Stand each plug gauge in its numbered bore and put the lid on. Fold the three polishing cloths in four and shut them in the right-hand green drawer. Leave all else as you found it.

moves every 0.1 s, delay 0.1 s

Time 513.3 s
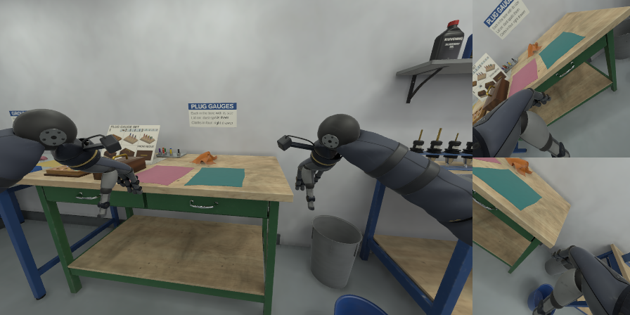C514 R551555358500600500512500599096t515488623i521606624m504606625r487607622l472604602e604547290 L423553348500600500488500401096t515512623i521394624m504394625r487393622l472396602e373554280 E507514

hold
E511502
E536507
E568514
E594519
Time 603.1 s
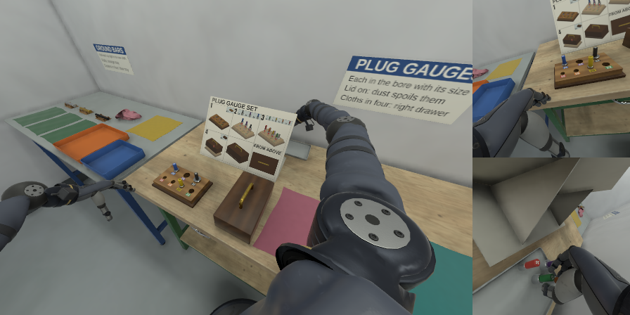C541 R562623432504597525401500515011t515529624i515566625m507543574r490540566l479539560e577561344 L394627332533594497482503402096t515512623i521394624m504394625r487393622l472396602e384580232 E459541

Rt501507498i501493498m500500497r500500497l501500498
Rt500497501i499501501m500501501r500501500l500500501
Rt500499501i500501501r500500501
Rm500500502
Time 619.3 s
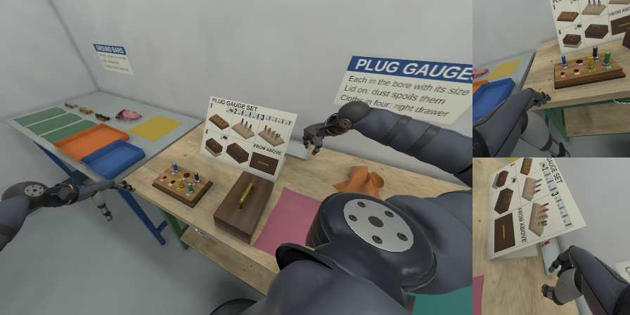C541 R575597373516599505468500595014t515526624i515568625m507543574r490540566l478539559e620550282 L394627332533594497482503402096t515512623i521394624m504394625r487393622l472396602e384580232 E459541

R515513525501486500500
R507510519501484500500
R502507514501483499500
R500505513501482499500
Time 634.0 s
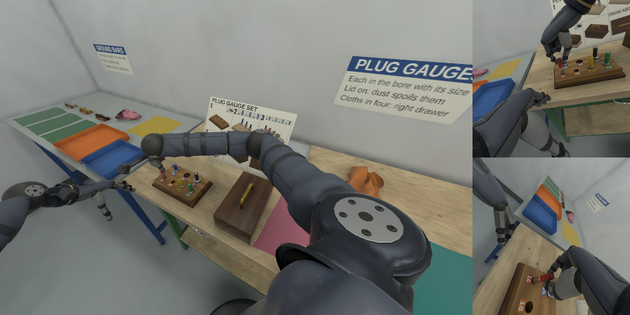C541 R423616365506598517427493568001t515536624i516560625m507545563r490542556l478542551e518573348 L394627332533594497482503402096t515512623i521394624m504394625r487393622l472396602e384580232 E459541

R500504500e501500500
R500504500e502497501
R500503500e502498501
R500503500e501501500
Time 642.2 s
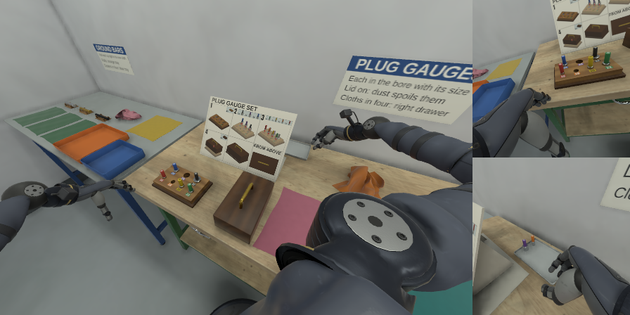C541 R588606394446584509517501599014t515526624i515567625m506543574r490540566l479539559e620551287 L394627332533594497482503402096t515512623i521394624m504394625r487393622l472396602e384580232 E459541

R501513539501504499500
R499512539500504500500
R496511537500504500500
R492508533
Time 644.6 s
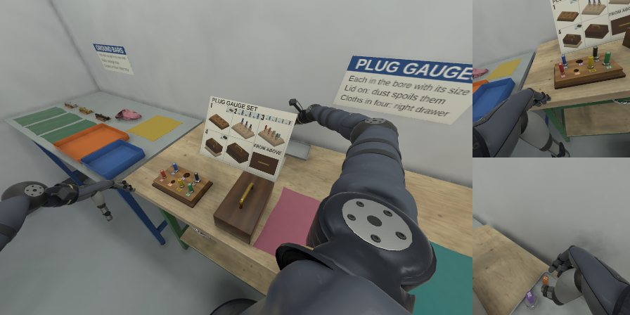C541 R561616443447584510518500598014t515526624i515567625m506543574r490540566l479539559e589558336 L394627332533594497482503402096t515512623i521394624m504394625r487393622l472396602e384580232 E459541

hold
R497500502
R495501504
R495501503
R498500501
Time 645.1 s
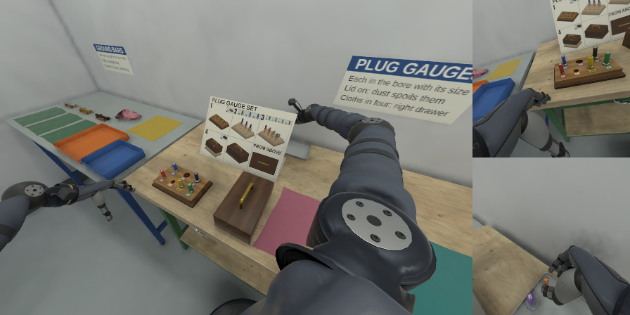C541 R560616444447584510518500598014t515526624i515567625m506543574r490540566l479539559e587558337 L394627332533594497482503402096t515512623i521394624m504394625r487393622l472396602e384580232 E459541

hold
hold
hold
R500500500
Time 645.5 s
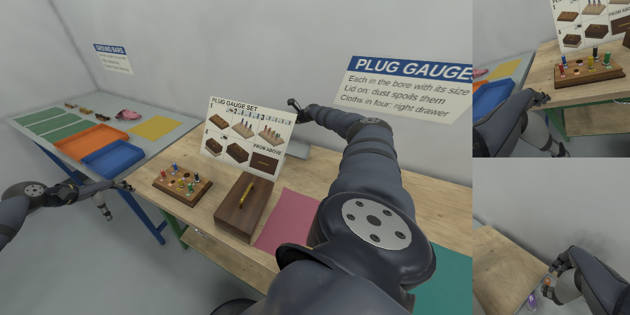C541 R560616444447584510518500598014t515526624i515567625m506543574r490540566l479539559e587558338 L394627332533594497482503402096t515512623i521394624m504394625r487393622l472396602e384580232 E459541

R500501500
R500504500
R500506500
R499509500
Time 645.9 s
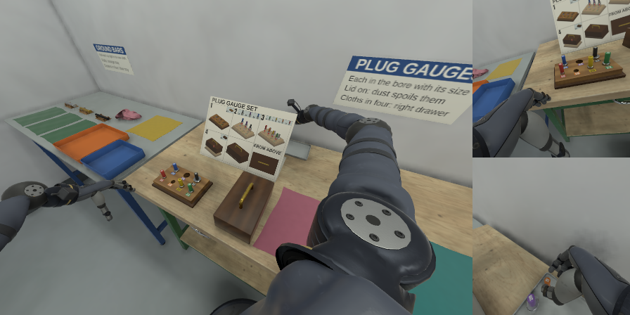C541 R560617444447584510518500598014t515526624i515567625m506543574r490540566l479539559e587558338 L394627332533594497482503402096t515512623i521394624m504394625r487393622l472396602e384580232 E459541

R499510501499500499500
R499511501
R499510501500500500500
R499508500
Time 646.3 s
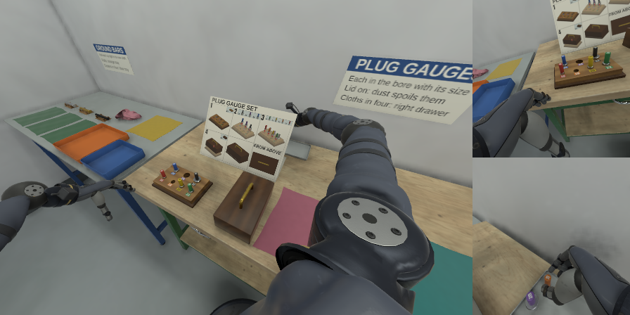C541 R560621444447585509518501598014t515526624i515567625m506543574r490540566l479539559e585560339 L394627332533594497482503402096t515512623i521394624m504394625r487393622l472396602e384580232 E459541

R500504500
hold
hold
R499500499
hold
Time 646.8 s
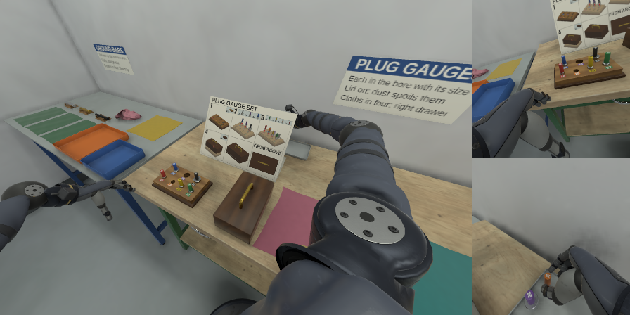C541 R560623445447584510518500598014t515526624i515567625m506543574r490540566l479539559e584561339 L394627332533594497482503402096t515512623i521394624m504394625r487393622l472396602e384580232 E459541

hold
Rt500503500i500499500
R499499500t501507499i501495499m500500499r500500499l500500499
Rt500502500i500499500m500501501r500500501l500499500
Rt500506499i500495499m500501499r500500499l500500499
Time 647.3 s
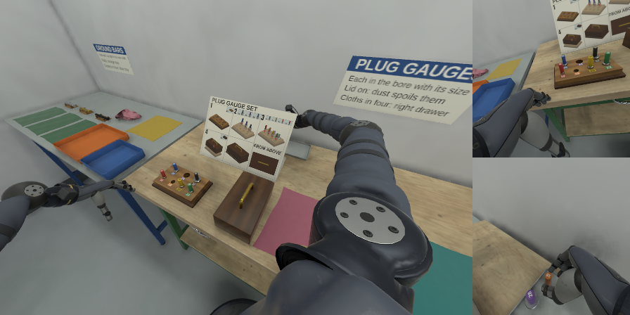C541 R559623444447584510518500598011t515528624i515566625m506543574r490540566l479539559e584561339 L394627332533594497482503402096t515512623i521394624m504394625r487393622l472396602e384580232 E459541

Rt499497501i499501501m500500501r500500501l500500501
hold
Rm500500501
Rt500505500i500496500
Rt500507500i500494500
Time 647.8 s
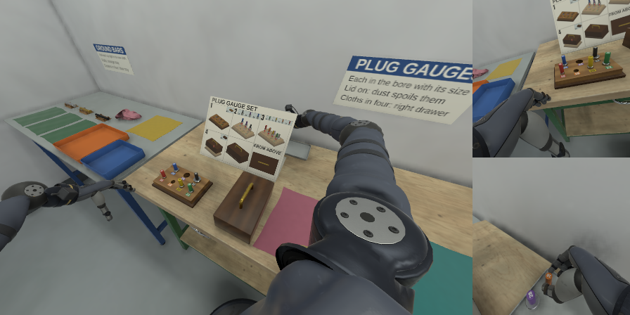C541 R559623444447584510518500598011t515528625i515566626m506543574r490540566l478539560e584561339 L394627332533594497482503402096t515512623i521394624m504394625r487393622l472396602e384580232 E459541

Ri501494500
Rt500506500i501494500
Rt500503499i500497499
Rt501509497i501492497m500500499r500500498l501500499
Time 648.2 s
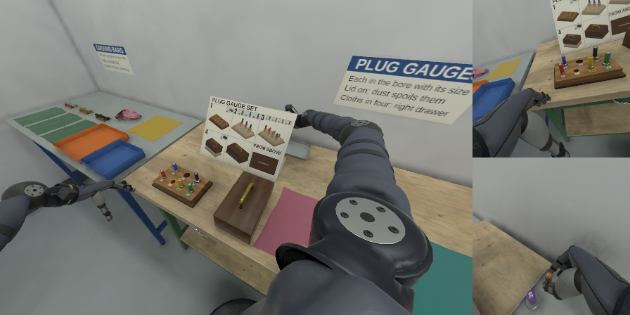C541 R559623444447584510518500598004t515534625i516561626m506544574r490540566l478539560e584561339 L394627332533594497482503402096t515512623i521394624m504394625r487393622l472396602e384580232 E459541

Rt501514495i502487495m500500497r500500497l501500497
Rt502516495i503486495
Ri502485495m500500497r500500497l501500497
Rm500500497r500500497l501500497
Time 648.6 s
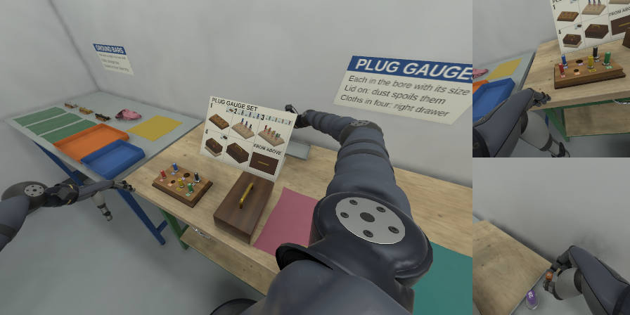C541 R559623444447584510518500598002t515535625i516560625m506544572r490540564l479539557e584561339 L394627332533594497482503402096t515512623i521394624m504394625r487393622l472396602e384580232 E459541

Rm500500497
Rm500500497r500500497l500500498
Rm500500497r500500497l500500498
R500499499
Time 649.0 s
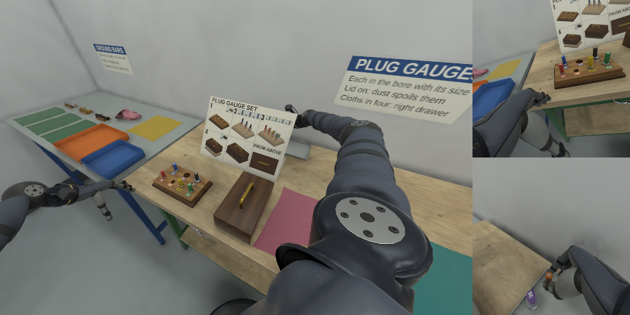C541 R559623444447584510518500598002t515535625i516559625m506544568r491540560l479539554e584561339 L394627332533594497482503402096t515512623i521394624m504394625r487393622l472396602e384580232 E459541

R500496499m500500497r500501498l500501498
R501492500
R501487499e504492498
R503484497m500501497r499501499l500501499e507490496
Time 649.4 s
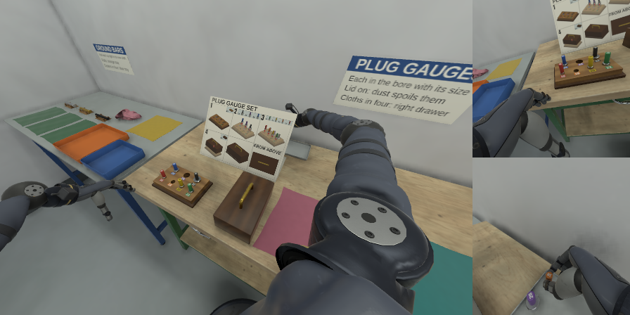C541 R559621444447584510518500598002t515535625i516559625m507544565r491541558l479540552e584560339 L394627332533594497482503402096t515512623i521394624m504394625r487393622l472396602e384580232 E459541

R509486492
R516491486500501500500
R522494481500502500500r500501499l500501499
R525496478500502500500
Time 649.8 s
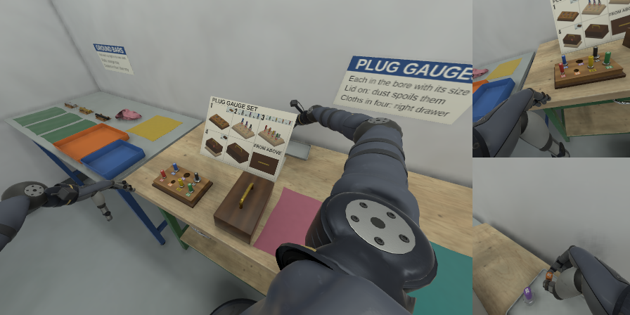C541 R564616440448585510519500598002t515535625i516559625m507545563r490541557l478541551e590557335 L394627332533594497482503402096t515512623i521394624m504394625r487393622l472396602e384580232 E459541

R526497477500502501500
R525497477
R525497478500502500500
R525497478
